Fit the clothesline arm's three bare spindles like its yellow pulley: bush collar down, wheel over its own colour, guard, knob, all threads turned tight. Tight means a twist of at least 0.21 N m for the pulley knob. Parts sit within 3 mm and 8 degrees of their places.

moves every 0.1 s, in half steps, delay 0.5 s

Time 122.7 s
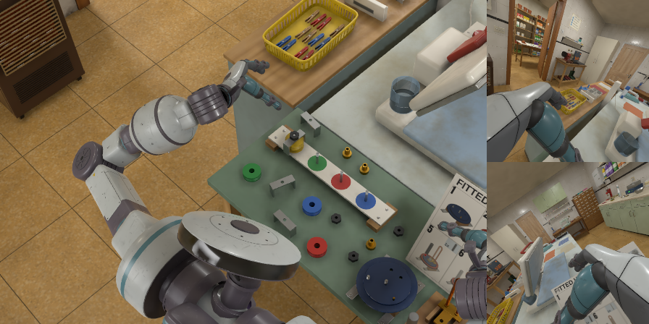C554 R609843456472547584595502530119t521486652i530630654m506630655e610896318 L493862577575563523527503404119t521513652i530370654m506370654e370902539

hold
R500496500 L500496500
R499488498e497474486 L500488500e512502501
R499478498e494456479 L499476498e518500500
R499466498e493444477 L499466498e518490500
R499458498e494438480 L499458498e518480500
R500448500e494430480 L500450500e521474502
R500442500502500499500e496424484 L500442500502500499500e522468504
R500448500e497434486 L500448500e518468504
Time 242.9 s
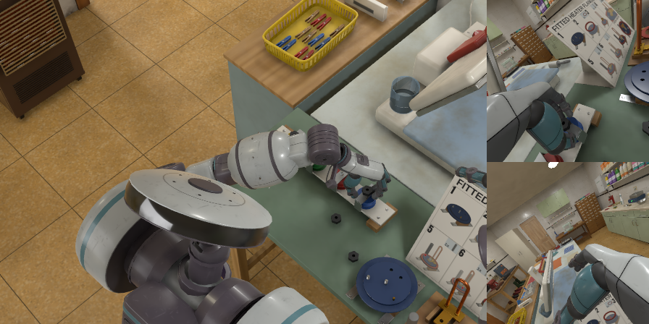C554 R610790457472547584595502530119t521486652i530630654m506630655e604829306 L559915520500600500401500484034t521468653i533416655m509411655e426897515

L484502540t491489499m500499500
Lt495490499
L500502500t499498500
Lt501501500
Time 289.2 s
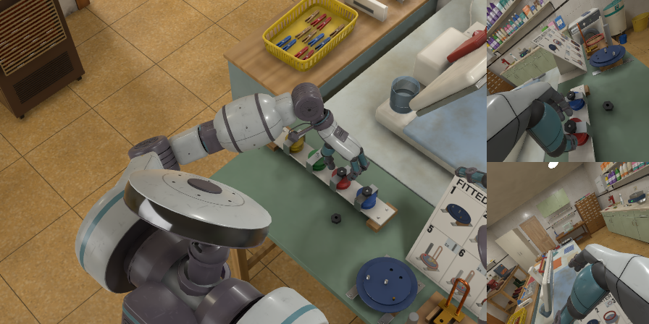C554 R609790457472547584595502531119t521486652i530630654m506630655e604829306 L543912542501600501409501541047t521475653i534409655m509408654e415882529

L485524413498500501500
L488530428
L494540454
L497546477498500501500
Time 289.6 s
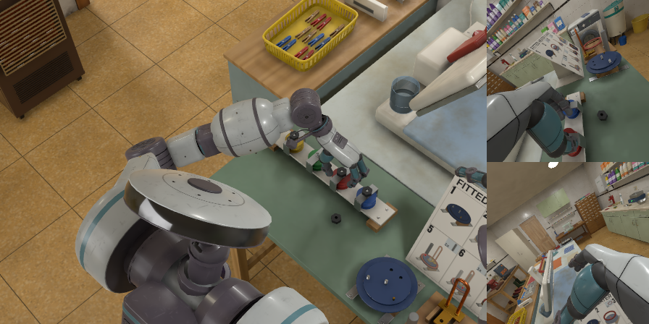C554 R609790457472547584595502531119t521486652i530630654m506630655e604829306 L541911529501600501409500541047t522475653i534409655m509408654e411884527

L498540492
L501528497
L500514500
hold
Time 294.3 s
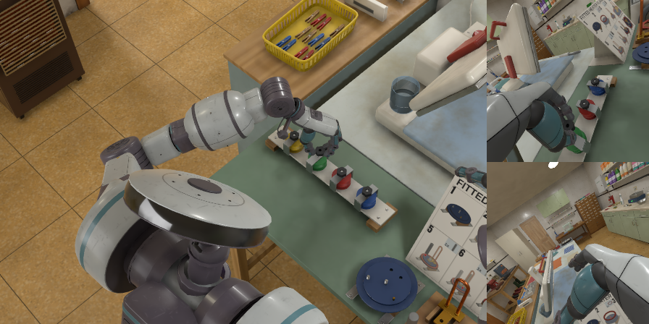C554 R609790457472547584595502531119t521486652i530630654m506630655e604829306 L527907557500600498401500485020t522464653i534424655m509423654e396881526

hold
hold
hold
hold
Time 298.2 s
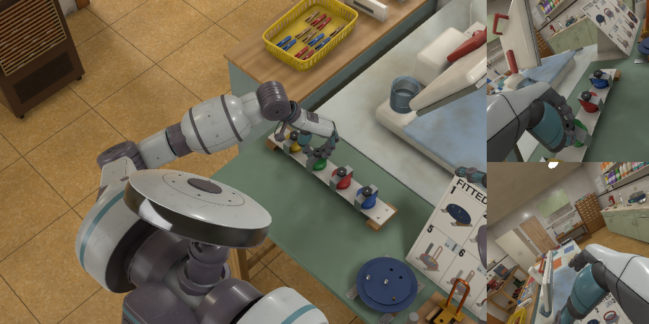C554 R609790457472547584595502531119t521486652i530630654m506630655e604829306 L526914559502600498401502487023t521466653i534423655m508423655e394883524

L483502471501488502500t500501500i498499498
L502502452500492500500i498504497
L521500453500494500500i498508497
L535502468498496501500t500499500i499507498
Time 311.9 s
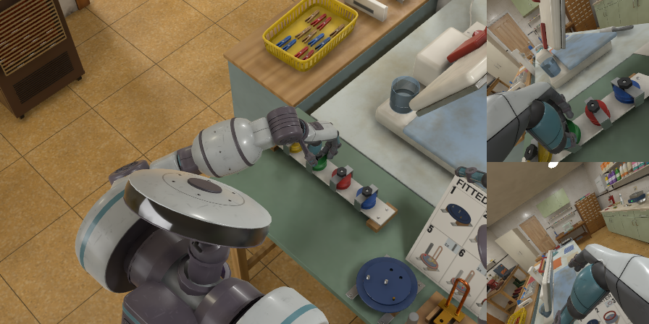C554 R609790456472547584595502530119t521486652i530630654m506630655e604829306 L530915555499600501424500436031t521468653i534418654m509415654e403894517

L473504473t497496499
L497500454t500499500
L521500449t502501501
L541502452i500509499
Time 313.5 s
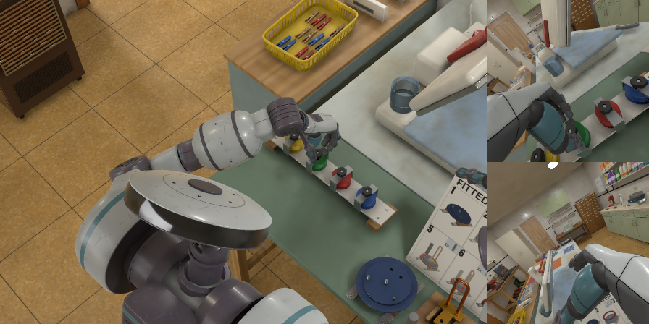C554 R609790456472547584595502531119t521486652i530630654m506630655e604829306 L526914563499600501424500435037t524473654i533416654m509416654e398890519

hold
L499500503
hold
hold
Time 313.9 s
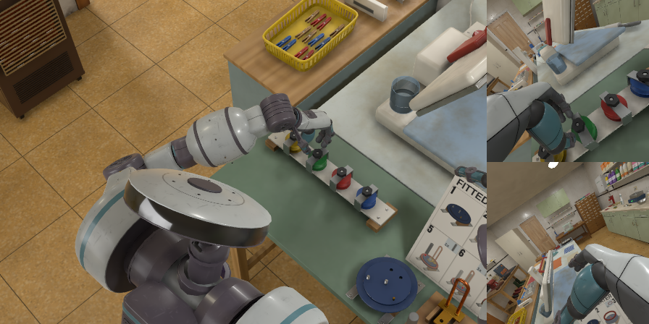C554 R610790457472547584595502531119t521486652i530630654m506630655e604829306 L524915564499600500423500436032t521468653i533416654m509415654e397890519

hold
hold
L501500484t500499500i500501500m500502500
L502500470500498500500t500496500i500504500m500505500
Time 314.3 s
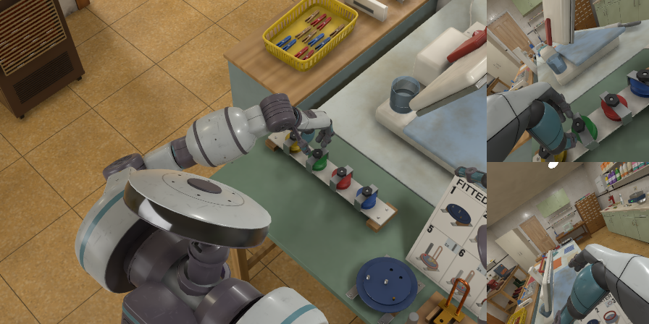C554 R609790457472547584595502531119t521486652i530630654m506630655e604829306 L524915565499600500423500436033t521469653i533416654m509415654e397890519

L505500470
L510498479i500504500m500505500
Lt500497500i500499500m500505500
Li500499500m500505500
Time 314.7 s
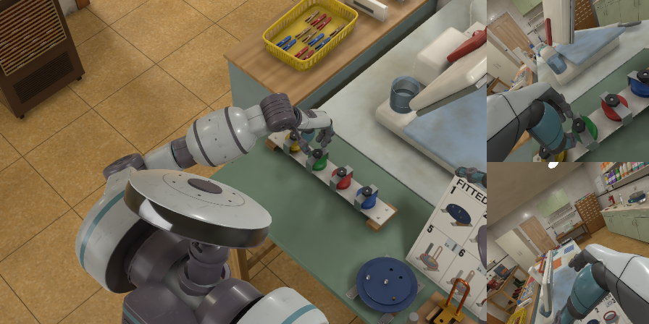C554 R609790456472547584595502531119t521486652i530630654m506630655e604829306 L524915564499600500423500436033t521469653i533416654m509415654e397890519

L500500500t500502500m500505500
Lt501491498i500506499m499504498
Lt502479494i499512497m499509495
Lt502477493i499512497m499510495
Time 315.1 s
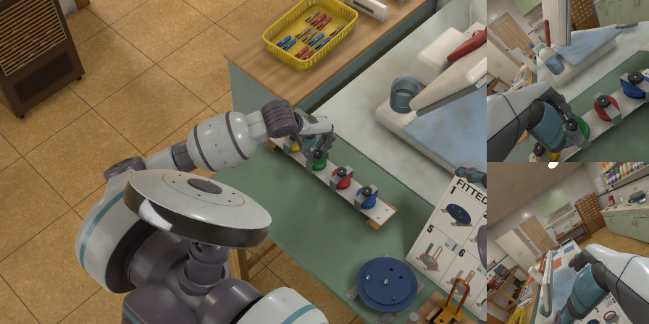C554 R609790456472547584595502531119t521486652i530630654m506630655e604829306 L526915559499600500424500435025t521465653i533419655m509421654e398892517

Lt502481494i499509497
Lt502480494i498510497
hold
hold
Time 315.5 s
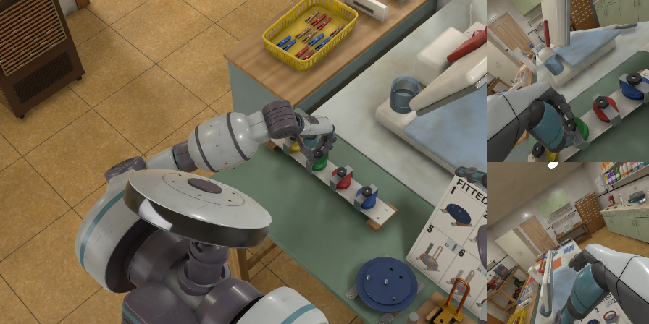C554 R609790457472547584595502531119t521486652i530630654m506630655e604829306 L526915559499600500424500435021t522463653i534420654m509424654e398892517

L502500499
L504500498
hold
Lt502477493i499511497m500511496
Lt502474491i499513496m499512495
Lt503471490i498514496m499514494
L504500498500504500500
L504500498499512498500
L502500499499520498500
L502500499500528500500
L504500498500532500500
L504500498500534500500t501470489m500511495
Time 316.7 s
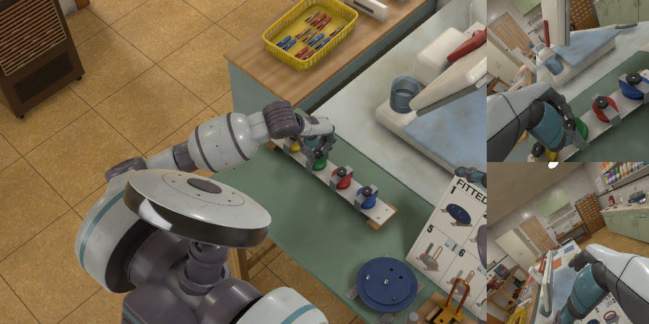C554 R609790457472547584595502531119t521486652i530630654m506630655e604829306 L526915559499600500424500436019t521463653i534422654m508425654e398892518

L503500496499530498500
L503500496499522498500
L504500495500516500500
L504500495500512500500t498471490i499516495
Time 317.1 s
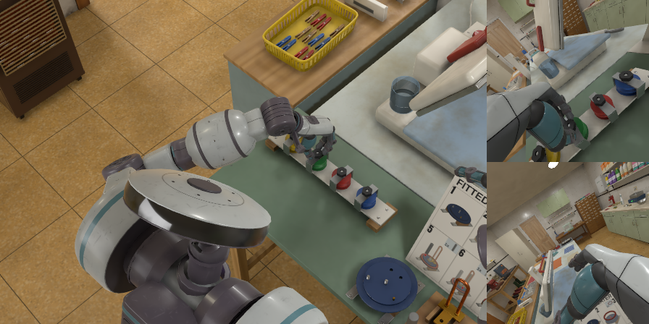C554 R609790457472547584595502531119t521486652i530630654m506630655e604829306 L526915559499600501414500448019t523463653i533421654m508426654e396889520

L504500495499512498500
L504500495499514498500
L504500494500514500500t497471489m500509496
L504500494500512500500
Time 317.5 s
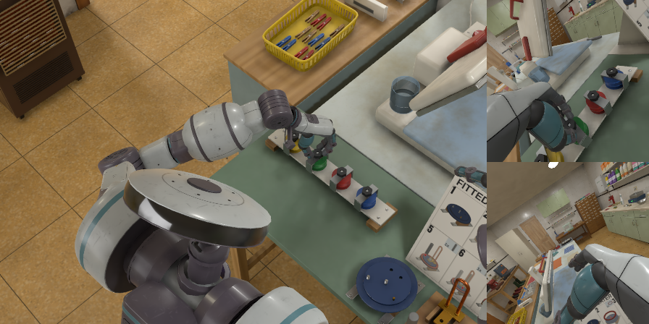C554 R609790457472547584595502531119t521486652i530630654m506630655e604829306 L526915559500600501407500464019t525462653i533420655m508427653e394886522

L504500494500512500500
L504500494500514500500
L504500494500514500500
L505500493498514501500
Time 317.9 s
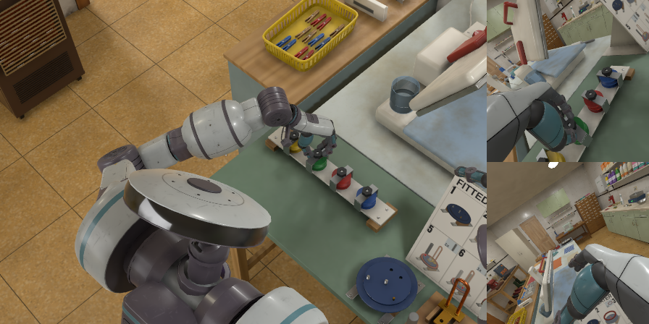C554 R609790457472547584595502531119t521486652i530630654m506630655e604829306 L526915559500600501404500472018t523462653i534421655m508427653e394885523

L505498493498514501500
L504498491500512500500
L503500492500512500500m500507497
L503500492499514498500
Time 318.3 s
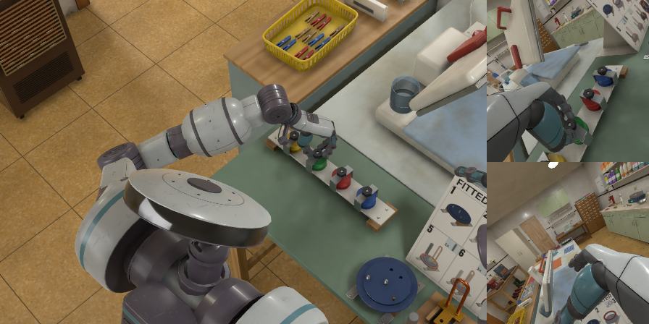C554 R609790457472547584595502531119t521486652i530630654m506630655e604829306 L526915560500600501402500481017t522462652i535421655m508428653e394883524

L504500491499514498500
L504500491498514501500
L504500491498518501500
L504500491500528500500i497517494
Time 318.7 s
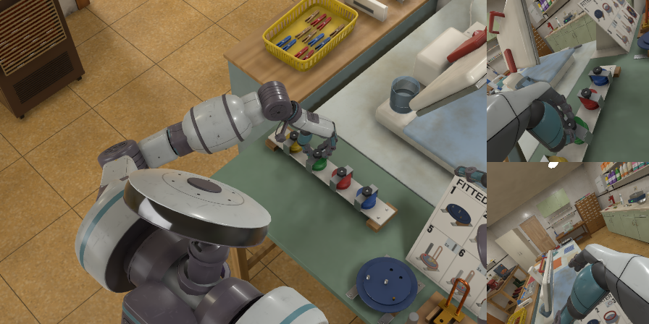C554 R609790457472547584595502531119t521486652i530630654m506630655e604829306 L526915560500600501401500487017t522462652i535421655m508428653e395882525

L504500491500534500500
L504500491498536501500
L504500491498532501500
L502500490500522500500t497472490m501505498
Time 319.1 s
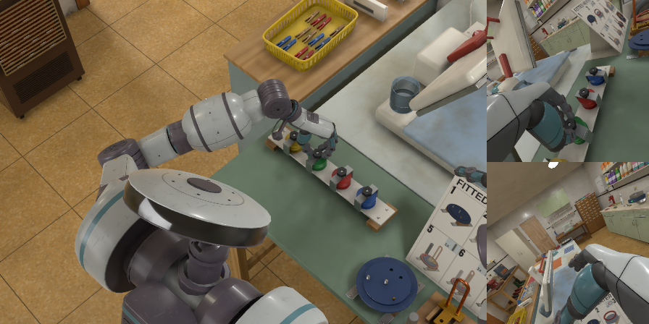C554 R609790457472547584595502530119t521486652i530630654m506630655e604829306 L526915560500600501400500496017t522461652i535421655m508428653e395881526

L502498490500516500500
L502500490498514501500
L501498497500498500500
hold
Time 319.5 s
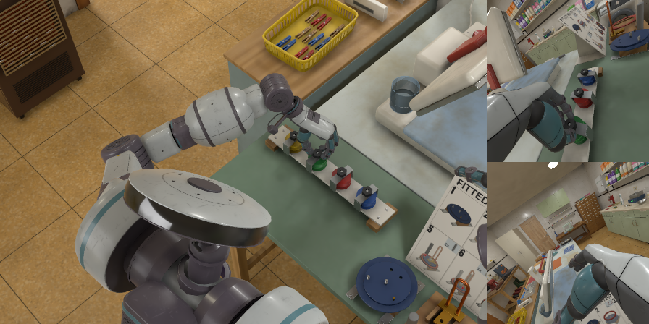C554 R609790457472547584595502530119t521486652i530630654m506630655e604829306 L526915560500600501402500518017t523462652i535420654m508429653e398880528

hold
hold
hold
L500500500500500500500t495472489i496518494m500504498
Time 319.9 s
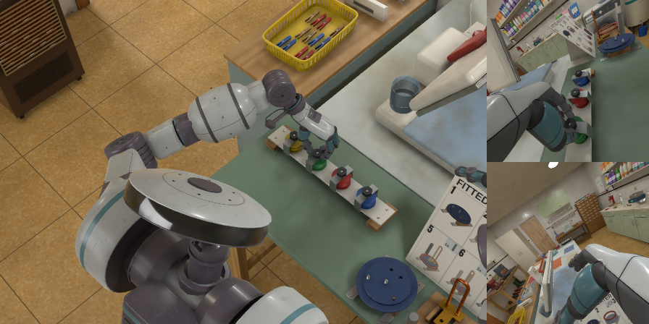C554 R609790457472547584595502530119t521486652i530630654m506630655e604829306 L526915560500600501403500526017t524462653i535420654m508429653e399879529

hold
hold
hold
hold
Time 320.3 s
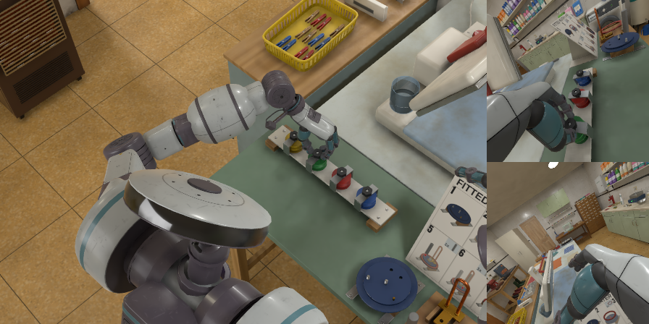C554 R609790457472547584595502530119t521486652i530630654m506630655e604829306 L526915560501600501403500523017t524461653i535420655m508428653e399879528

L500500500500500500500t497483495i498511497m501503499
L501498497500498500500t499497500i500502500m500501500
L501498497500496500500t500501500i500499500m500499500
L499500498500494500500
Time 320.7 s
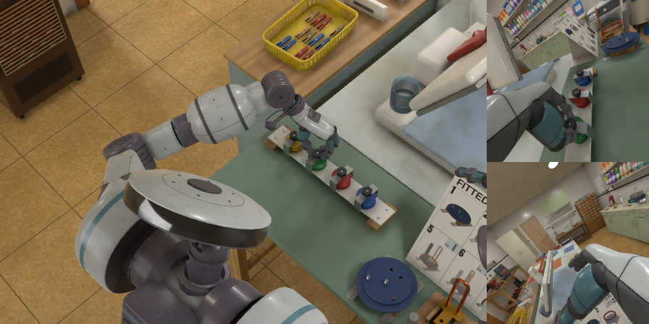C554 R609790456472547584595502531119t521486652i530630654m506630655e604829306 L526915560501600501402500522017t523461652i534420655m508428653e399879528

L499500498500494500500t500500499m500498499
L499500498500494500500t499500500i500499500m500498500
L499500498500494500500t499503500i500496500m500495500
L499500498500494500500t499508500i499492500m500487501
L499498498t499511500i499490499m501481500
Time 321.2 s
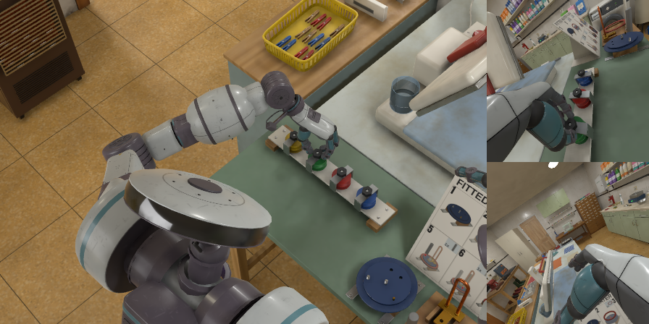C554 R609790457472547584595502531119t521486652i530630654m506630655e604829306 L526914560501600501402501518021t524464653i535418655m508427654e398880528

L500494500t499512500i499490499m501482500
L500480500t499511500i500490500m501488500
L500462500500498500500t500508500
L498446501497494499500t500505500i500497500
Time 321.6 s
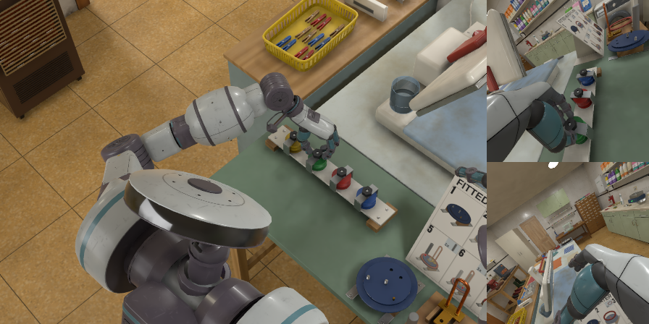C554 R609790456472547584595502531119t521486652i530630654m506630655e604829306 L526914560501600501401501514029t523467653i534414655m508421654e397880527

L494440501495486498500
L488452504492478497500i500501500
L486468503489472497500
L484478504488468495500
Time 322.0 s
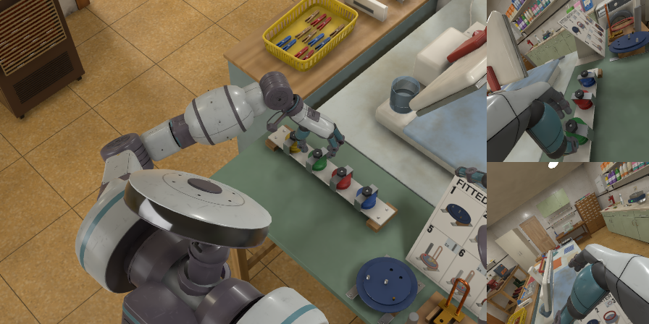C554 R609790457472547584595502531119t521486652i530630654m506630655e604829306 L526909560501600501401501512059t522481653i534401655m509403654e397879528

L484480504488468495500
L486478503488468495500
L486480503488468495500
L484480504488468495500
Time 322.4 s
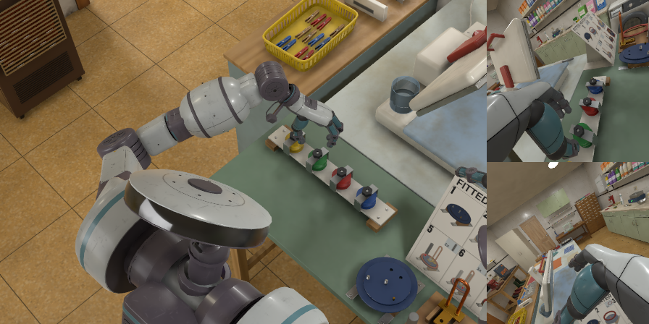C554 R609790456472547584595502531119t521486652i530630654m506630655e604829306 L524900560503600496400503498060t522482653i534402655m509402654e394876529

L483480502488468495500
L484478504488468495500
L483480502489468497500
L484480504489468497500
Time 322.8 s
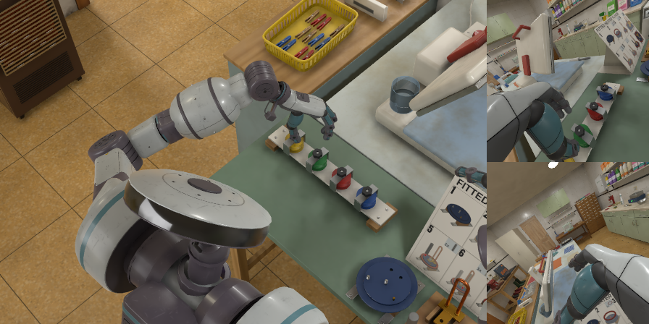C554 R609790456472547584595502531119t521486652i530630654m506630655e604829306 L521895560510599488405506470060t522482653i534402655m509402654e388877527

L485480501488468495500
L485482501490468494500
L486482503491470496500
L486482503489472497500
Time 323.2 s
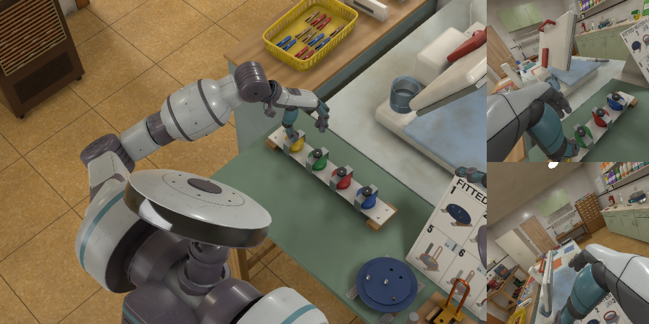C554 R609790457472547584595502531119t521486652i530630654m506630655e604829306 L518891561516597483413506451060t522482653i534402655m509402654e383877525

L487484502492476497500
L491490500492480497500
L492490502495484498500
L494492501497488499500
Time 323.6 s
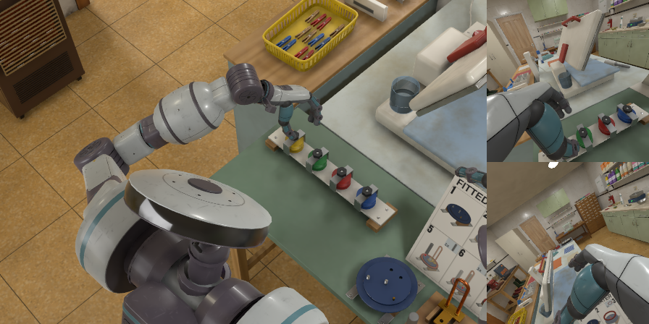C554 R609790456472547584595502531119t521486652i530630654m506630655e604829306 L515887561524595480428504431060t522482653i534402655m509402654e380878522

L496494500497492499500
hold
hold
hold
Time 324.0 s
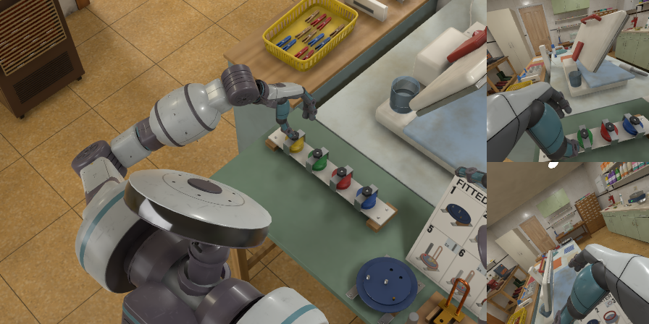C554 R609790456472547584595502531119t521486652i530630654m506630655e604829306 L512883561530593479440501420060t522482653i534402655m509402654e379879521

hold
hold
hold
hold
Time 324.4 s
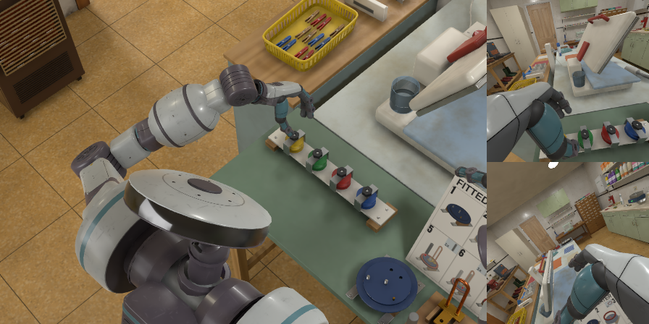C554 R609790456472547584595502531119t521486652i530630654m506630655e604829306 L512883561531593479442501418060t522482653i534402655m509402654e378880521

hold
hold
hold
hold
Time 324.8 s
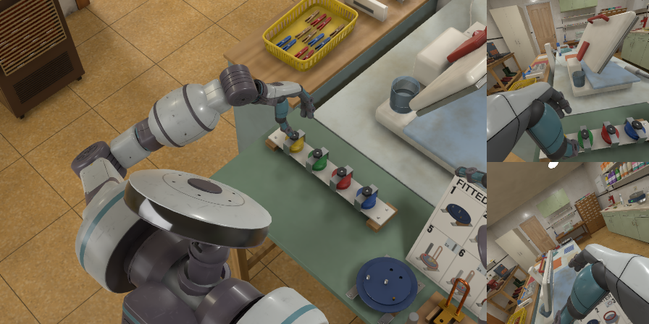C554 R609790456472547584595502531119t521486652i530630654m506630655e604829306 L512883561531593479442501418060t522482653i534402655m509402654e378880521

hold
hold
hold
hold
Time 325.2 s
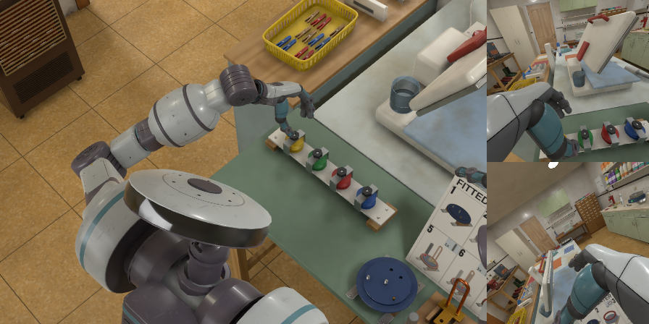C554 R609790457472547584595502531119t521486652i530630654m506630655e604829306 L512883561531593479442501418060t522482653i534402655m509402654e378880521

done
